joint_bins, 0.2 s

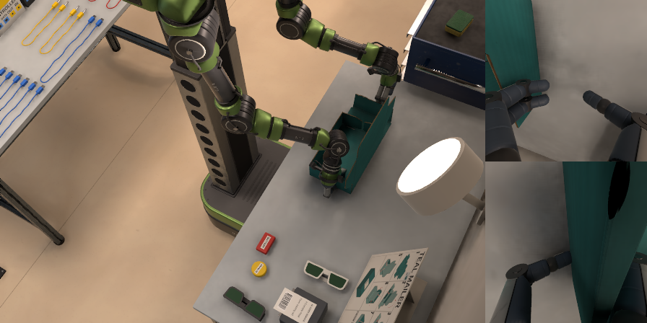R joints -23 5 66 -33 -83 -56, 451 -120 2, 9 11 -99, 2 99 11, 4, tips 0 1 127, 12 22 129, -12 22 129. L joints 9 0 79 -25 -70 -92, 464 291 38, 10 -26 -96, 4 97 -25, 45, tips 0 32 130, 12 -30 131, -12 -31 131. Torso joints 807. Base. Camera 821 -953 1832, -34 37 -86, 85 51 -12

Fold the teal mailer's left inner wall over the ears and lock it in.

128 128 128 128 128 128 0 128 128 128 128 128 128 128 128 128 121 125 139 137 118 129 93 128 128 128 128 128 128 128 128 128 128 128 128 128
